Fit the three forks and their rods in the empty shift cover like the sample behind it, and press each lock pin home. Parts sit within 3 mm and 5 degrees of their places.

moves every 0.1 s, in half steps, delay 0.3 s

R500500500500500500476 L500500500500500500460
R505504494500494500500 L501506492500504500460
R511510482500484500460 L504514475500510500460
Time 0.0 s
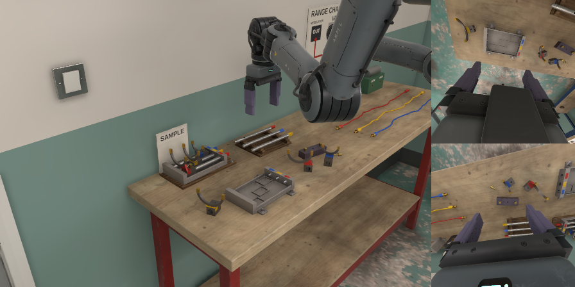C526 R598615567500600500427500432094e644566490 L530601510500600500573500568094e551561423

R523520463500466500460 L508528447500522500460
R536526444500446500460 L512540422500534500500
R544532428500434500500 L514548401500542500500
R549532422500426500500 L516550389500548500500
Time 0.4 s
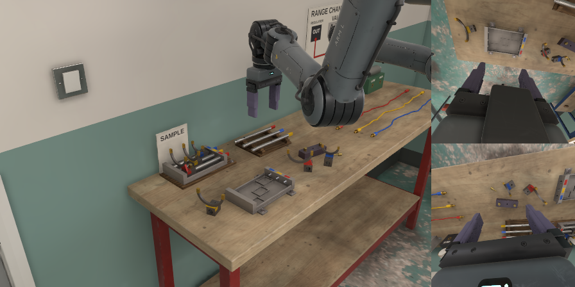C526 R599616565500600500431500427094e645567488 L531602507500600500575500566076e552562421

R551532421500424500468 L516550387500550500500
R551532421500424500500 L517550384500550500500
R551532421500422500500 L517550384500550500500
R551532418499422498500 L516550387500550500500
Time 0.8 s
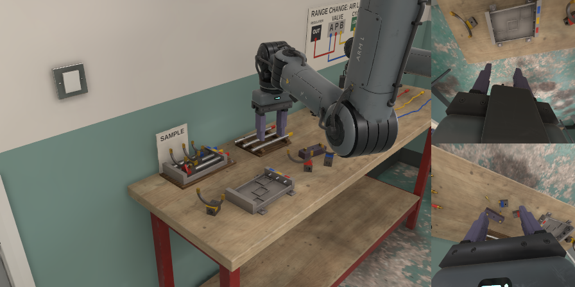C526 R610623549500600500481500402060e652567472 L534614484500600500594500534050e559567400

R553530419499424498500 L516550387498548501500
R552530422500424500500 L516552387498548501500
R551534421500424500500 L514554393500546500500
R549536422500424500500 L515556402500542500500
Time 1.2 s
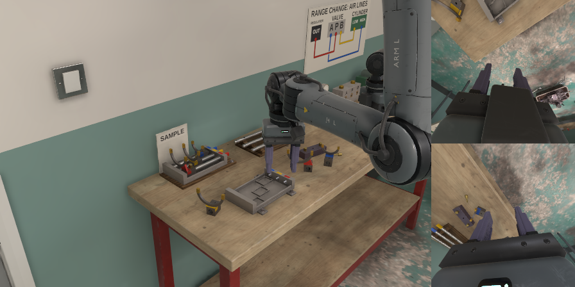C526 R620630533500600500533500406049e663564456 L537623461500600501600500501050e569565376

R547536426498426501500e626452530 L513548426500532500500
R545538430498432501500e619446551 L506536451500520500500
R536534444498446501500e593454556 L502520476500512500500
R526526464500464500500e555468544 L500508493
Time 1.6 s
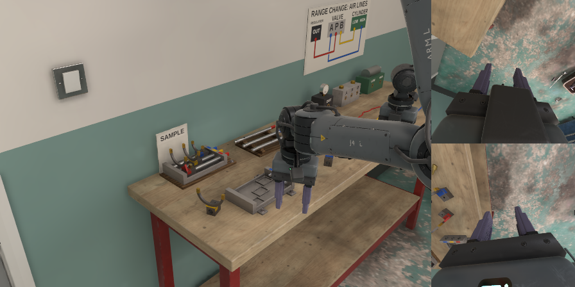C526 R632638513501600501584500446049e685556452 L541637435500600500593500463050e575558357

R511516482500482500500e526484526
R504506492
hold
hold
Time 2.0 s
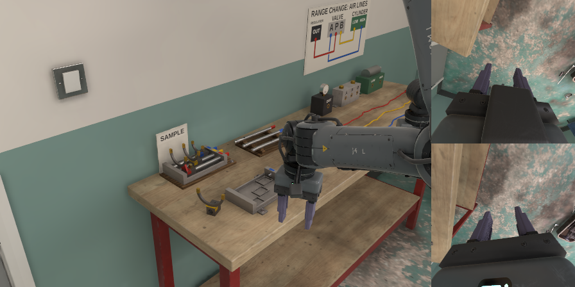C526 R639644502501600500598500480049e705546463 L542641430500600500590500456050e574555352

hold
B503501500
B511502500
B522504500
B534506500
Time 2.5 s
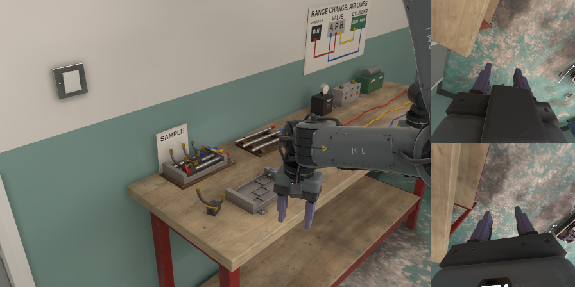C526 R640645501500600500598500481049e707545464 L542641430500600500590500456050e574555352

B543507500
B551509499
B557510499
B561511500
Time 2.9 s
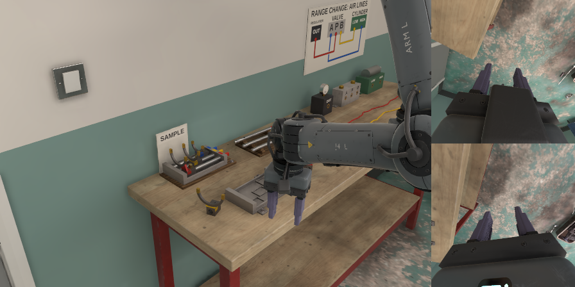C526 R635645505500600500598500481049e699545470 L536641434500600500590500456050e566555357

B562511500
B563511499
B561510499
B557510500
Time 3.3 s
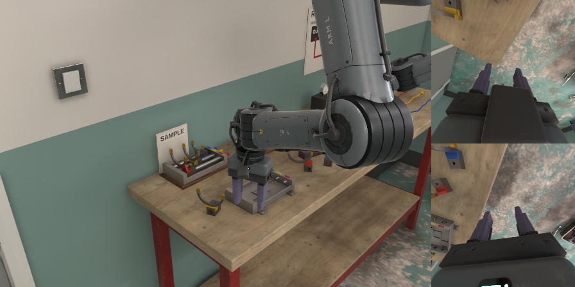C526 R612645522500600500598500481049e679545485 L514641451500600500590500456050e546555373

B551509500
B544508500
B535506499
B525504499
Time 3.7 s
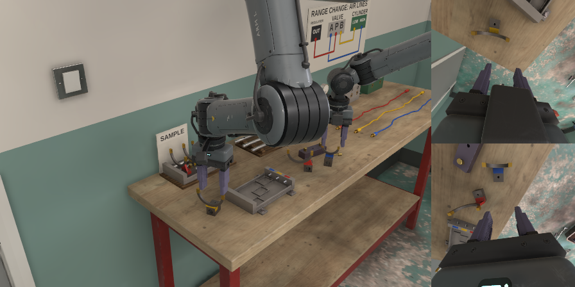C526 R593645537500600500598500480049e657545501 L494641466500600500590500456050e524555389

B514503500
hold
hold
hold
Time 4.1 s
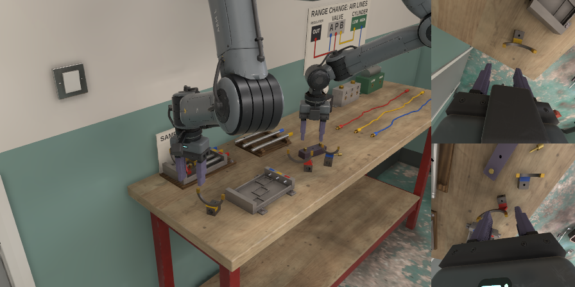C526 R577645549500600500598500480049e644545511 L478640478500600500590500456050e511555400

hold
hold
hold
R500512500500500500497
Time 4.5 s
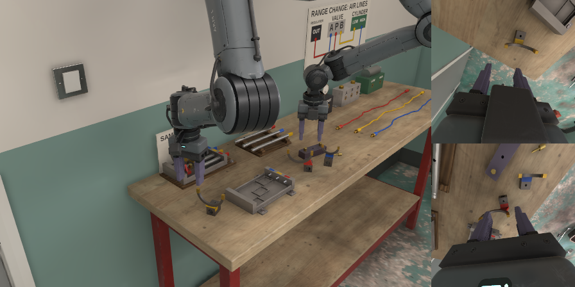C526 R577645549500600500598500480049e643545511 L478641478500600500590500456050e510555400

R500526500500500500495
R502546499
R502562499
R502570499
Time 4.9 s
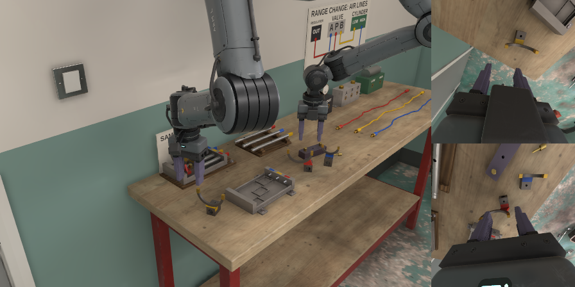C526 R576646549500600500598500480049e643545512 L478641479500600500590500456050e510555400

R500570497e475522516
R500558497e476518508
R500542497
R502526499
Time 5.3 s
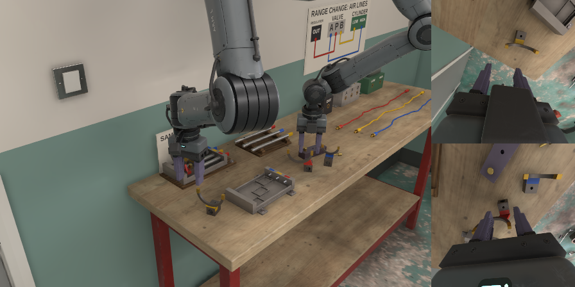C526 R577659549501600500598499480044e640549518 L478641479500600500590500456050e510555400

R500514500
hold
hold
hold
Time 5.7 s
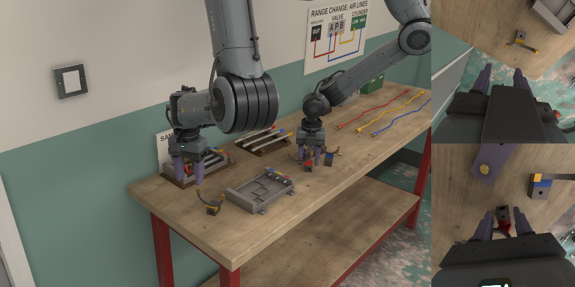C526 R577669549500600500598500480044e635552520 L478641479500600500590500456050e510555400

hold
R501500502500500500460
R500500500500500500460
R500500500500500500460
hold
R500500500500500500465
hold
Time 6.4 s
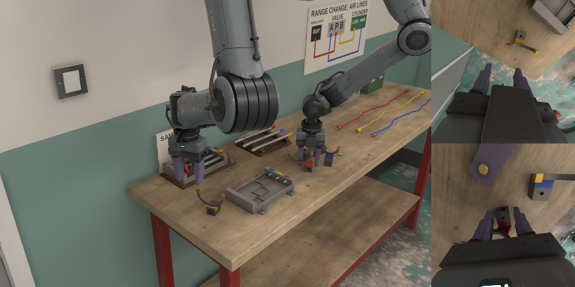C526 R577669549500600500598500480044e635552520 L478641479500600500590500456050e510555400

hold
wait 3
R498490497
R493478490500502500500
R478462477500508497500
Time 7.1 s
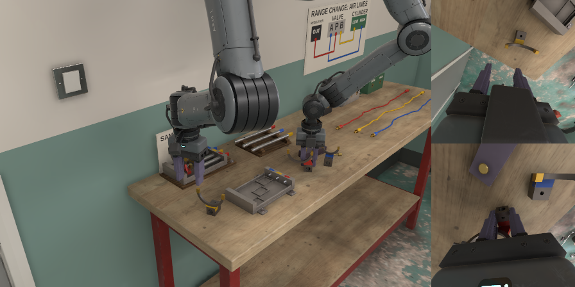C526 R577669548500600500598500480028e635552520 L478641479500600500590500456050e510555400

R462448458502514496500
R441448437502522496500
R429458423502526493500
R420470415501528492500
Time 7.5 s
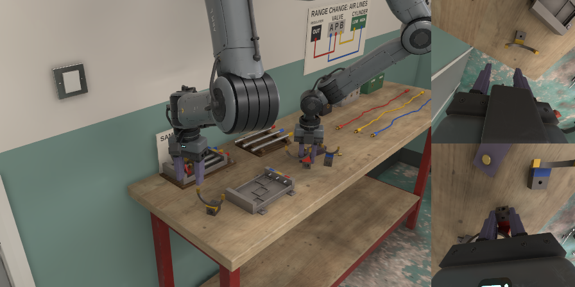C526 R575665546501600500597499478028e636551518 L478641479500600500590500456050e510555400

R419476413501528492500
R419482411501528492500e432540515
R420488412501530492500
R418492409500530493500
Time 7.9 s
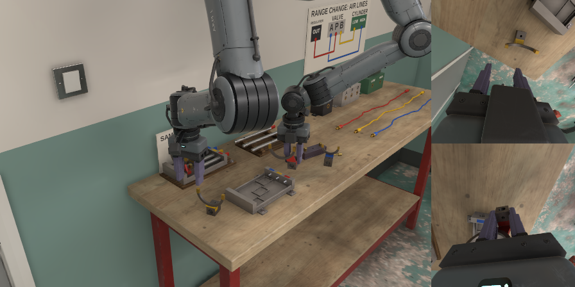C526 R557655527507600501590494457028e633554517 L478641479500600500590500456050e510555400

R420496415500528493500
R427506422500526493500
R440516435498522494500
R461528457498514497500
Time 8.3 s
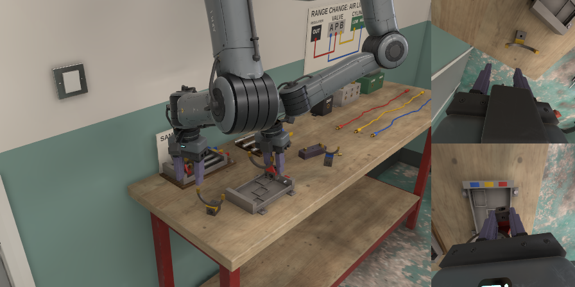C526 R542653510513599500579490440028e615563519 L478641479500600500590500456050e509555400

R481534477499508498500
R494526492
R498514497
R500506500
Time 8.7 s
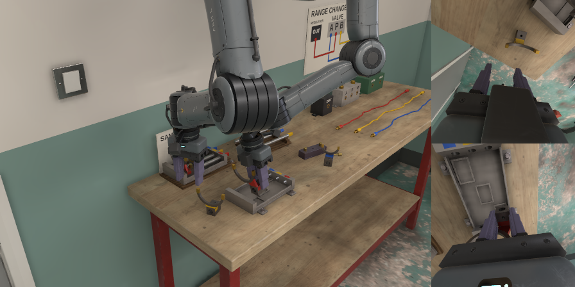C526 R528658495518598497567486428028e597566512 L478641478500600500590500456050e510555400

hold
hold
R501506502
R501514502
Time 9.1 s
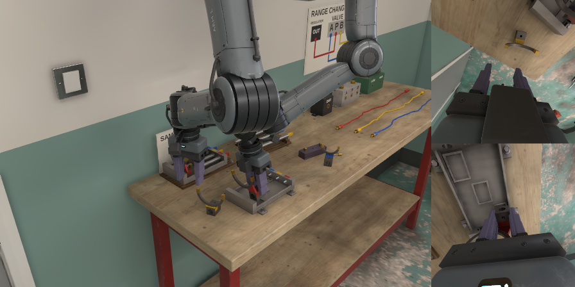C526 R528661495518598497567486427028e594565509 L478641479500600500590500456050e510555400

R498516501
R496516501500500503500
R495512504
R496504501
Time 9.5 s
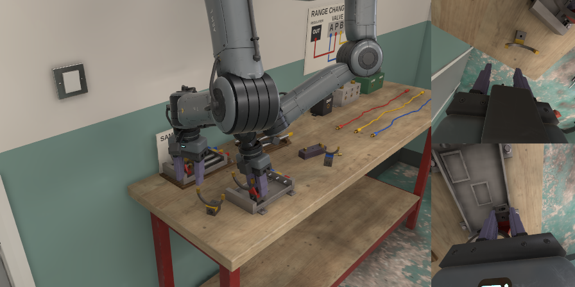C526 R528663495518598497567485427028e594565508 L478641479500600500590500456050e510555400

R493500500
R490500500501500504500
R494502499502500509500
R497502500502500516500
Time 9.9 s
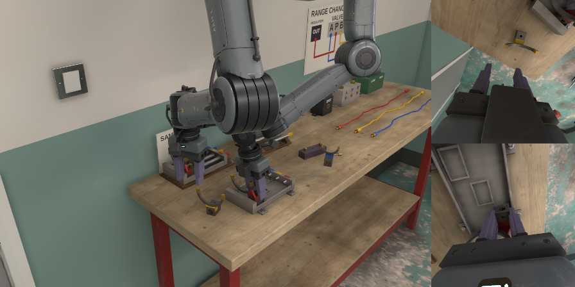C526 R527666495517599497567486427028e592565507 L478641479500600500590500456050e510555400

R497504500503500518500
R497504500503498518500
R500502500502498513500e523494491
R500502500502500509500
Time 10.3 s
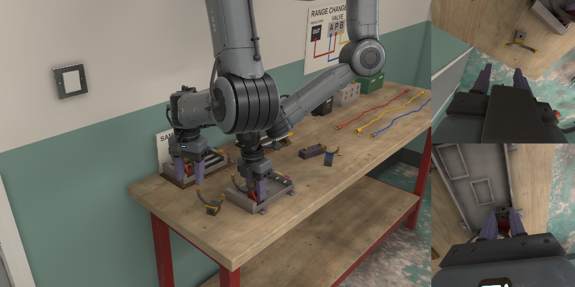C526 R527667495509600498568492427028e595565507 L478641479500600500590500456050e510555400

R503502500
R503502500500500503500
hold
hold
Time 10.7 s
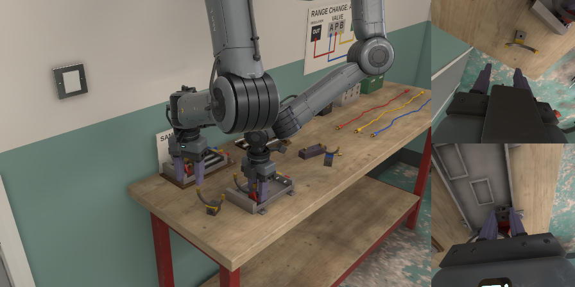C526 R527667495500600500569499427028e600564505 L478641479500600500590500456050e510555400

R500498500
hold
hold
hold
R500500500500500500514
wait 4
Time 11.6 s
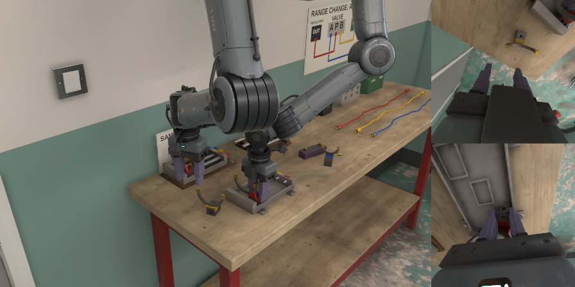C526 R527667495500600500569500427028e601564505 L478641479500600500590500456050e510555400

R500500500
hold
R502492499 L511500504
R504478499 L524502512
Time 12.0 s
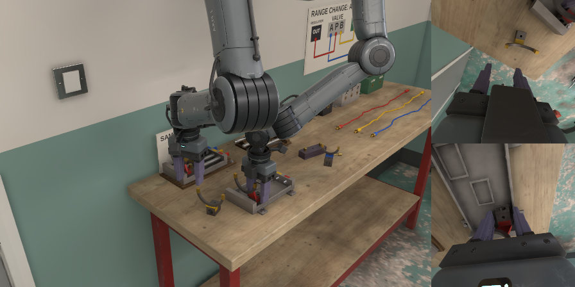C526 R527667495500600500569500427042e601564505 L478641479500600500590500456050e510555400

R507454502500504500500 L542508526
R508432507500508500500 L556516536
R506448508500506500500e524502537 L542514526
Re509508553 L516506508
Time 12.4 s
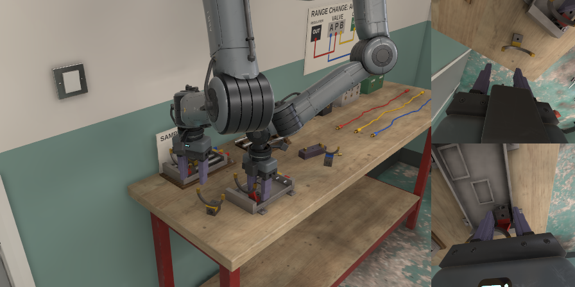C526 R528664495500600500568500427042e602563506 L482641481500600500590500456050e508555400

R498498501e500508560
Re497506557
Re495504551
Re493504548
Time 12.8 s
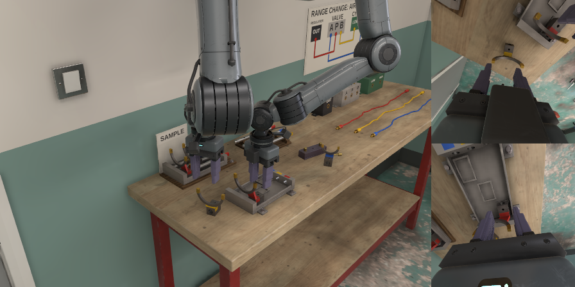C526 R529655496500600500566500425042e607564513 L489643485500600500590500456050e501557401

Re490504544
Re488502541
Re485500541
Re481500539
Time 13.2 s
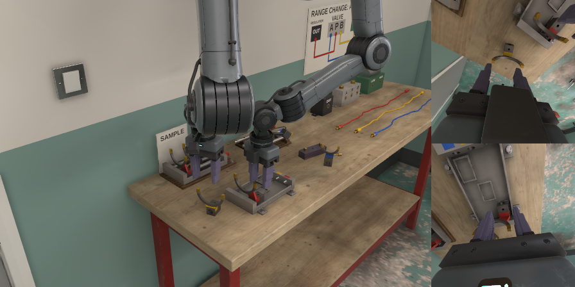C526 R529655496500600500566500425042e606565526 L489643485500600500590500456050e501556401

R506492505499510498508e494498532 L506506505
R528470524499534498500 L523524515
R552456544500558500500 L535538521
R573466558500576500500 L526534515
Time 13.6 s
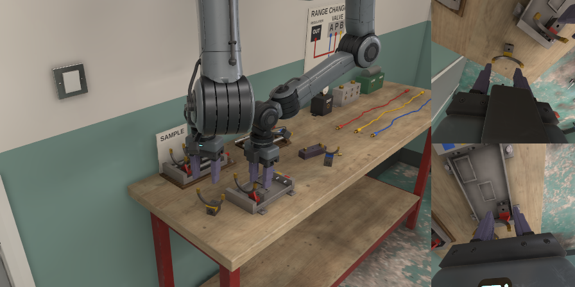C526 R529655496500600500566500425042e603565535 L489643485500600500590500456050e501556401

R577478565500586500500 L509522506
R579488566500590500500
R579492566500592500500 L502502499
R578494569500590500500
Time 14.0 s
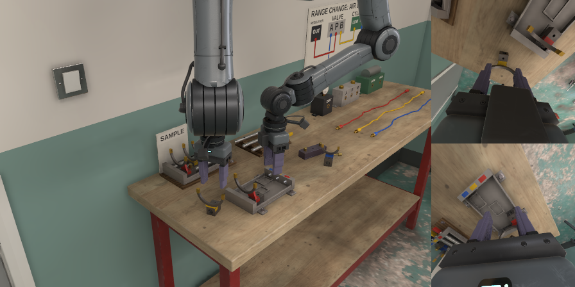C526 R541647507500600500522500403050e617561538 L494650488500600500590500456050e497559405

R578496569500590500500
R578498569502590499500e550454413
R578500569502590499500e528460407
R577500570502590499500
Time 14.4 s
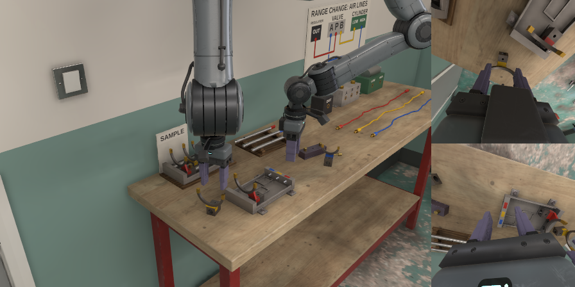C526 R558645522499600499454499411050e638551527 L494651488500600500590500456050e497559405

R580502568502590499500
R580504568502588499500
R580508568500586500500
R572516561500580500500e424524447
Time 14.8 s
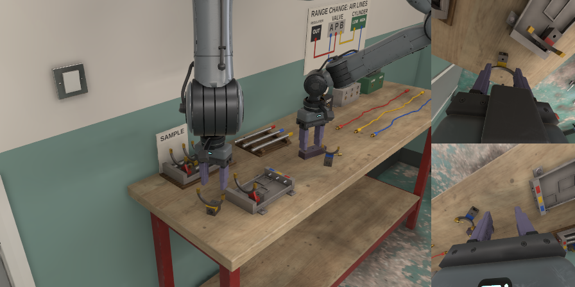C526 R576645537500600499408499462050e644542504 L494651488500600500590500456050e497559405

R558522549502564499500e441526481
R538522532502540499500e463520497
R518518514500522500500
L500500500
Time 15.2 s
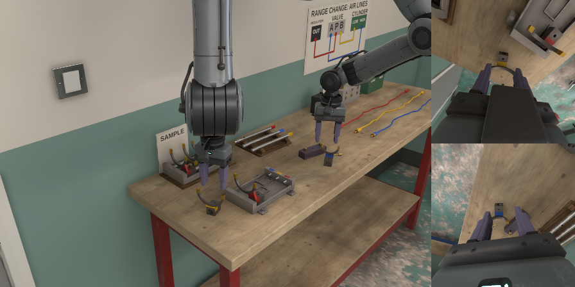C526 R592648551499600500403499524050e628544484 L494651488500600500590500456050e497559406

hold
hold
R501508502502500499497 L500508500500500500496
R501520502502500499494 L500520500500500500493
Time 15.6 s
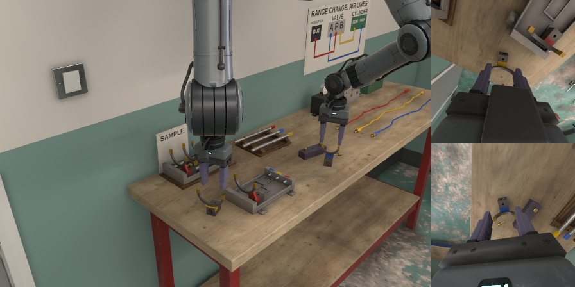C526 R596651553499600500407499538050e622547484 L494651488500600500590500456050e497559405

R501536502 L501536502
R498550501 L501550502
R498554501 L498554501
R500552500 L498552501
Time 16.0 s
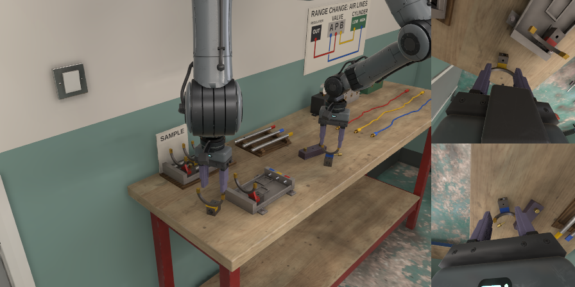C526 R596654554500600501407499538048e623548485 L494654488500600500590500456050e497559406

R500544500 L500542500
R500532500 L501532502
R500518500 L500520500
R500510500 L499510498
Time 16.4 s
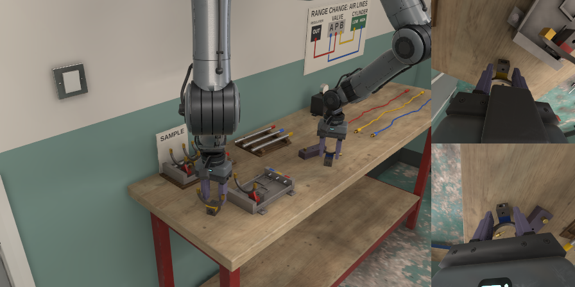C526 R596666554500600500407499538044e622551491 L494666489500600500590500456043e496562412

hold
L500500500
hold
hold
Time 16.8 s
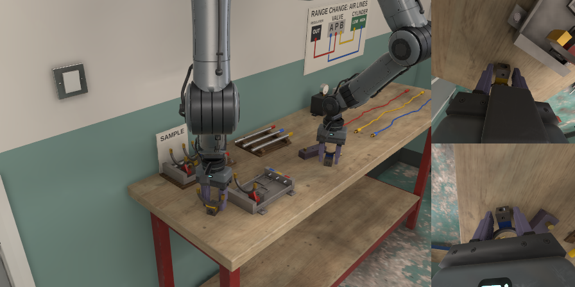C526 R596670554500600501407499538044e622553493 L494670489500600500590500456043e496562414

R500500500498500501460 L500500500500500500460
R500500500498500501460 L500500500500500500460
R500500500500500500460 L500500500500500500460
hold
R499500498500500500466 L500500500500500500462
R500500500
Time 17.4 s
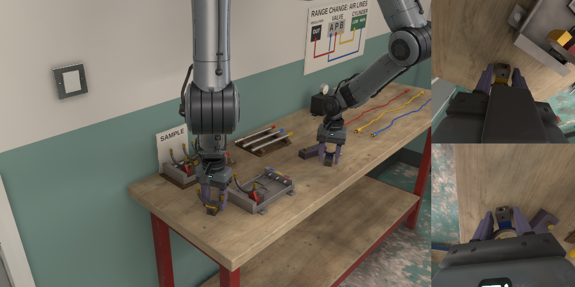C526 R596670554499600500407499538044e621553493 L494670489500600500590500456043e496562414

hold
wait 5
R496490498500494500500
R488478494499486498500
R476466488499468498500
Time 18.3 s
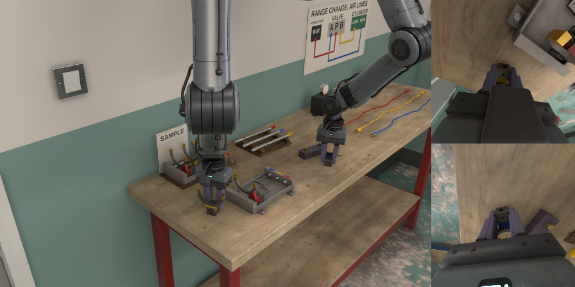C526 R596670554499600500407499538028e621553493 L494670489500600500590500456028e496562414

R464458482499450498500
R453464477498436497500e550484530
R447474475496428495500e550492550
R445480473496424495500e542498564
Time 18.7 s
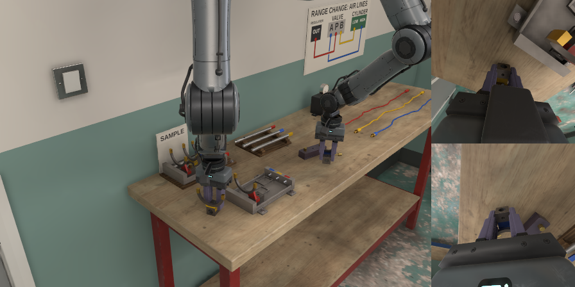C526 R593665552500600499403500525028e624551493 L494670489500600500590500456028e496563415

R444484472498424497500
R444486474499426496500
R444490474499426496500
R443492473499424496500
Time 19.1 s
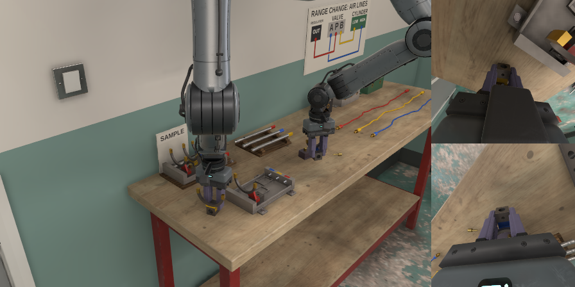C526 R582659546504600498404504472028e635549502 L494670489500600500590500456028e496563414

R444492474499426496500
R444494474502426496500
R444494474502426496500
R444494474502426496500
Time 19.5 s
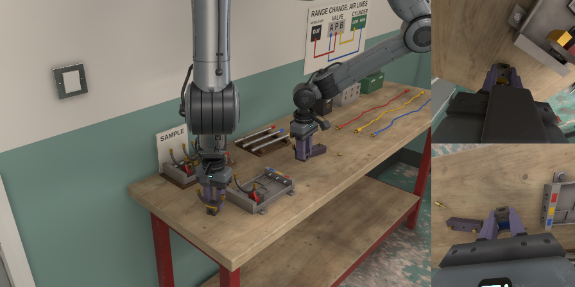C526 R569657540508600502436506423028e637551521 L494670489500600500590500456028e496563414

R443496473503424498500
R443498473503424498500
R441498474503426498500
R443502473502428499500
